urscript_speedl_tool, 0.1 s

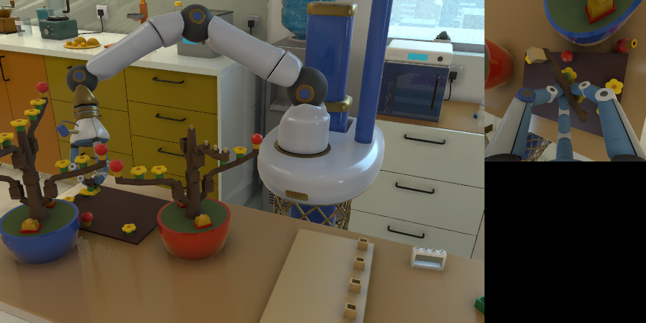R -348 499 954, 18 85 -50, -61 49 62, 8, tips 0 -11 144, 13 9 145, -8 2 143. Base. Camera 585, 1 42 91, 100 -1 0

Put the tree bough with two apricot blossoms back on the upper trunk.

speedl(in_tool([-0.043, -0.010, -0.003, -0.07, 0.20, -0.67]), a=5)
rq_move(245)
set_thumb([0.000, 0.000, 0.000])
set_index([0.000, 0.000, 0.000])
set_middle([0.000, 0.000, 0.000])
set_base([0.000, 0.000, 0.00])
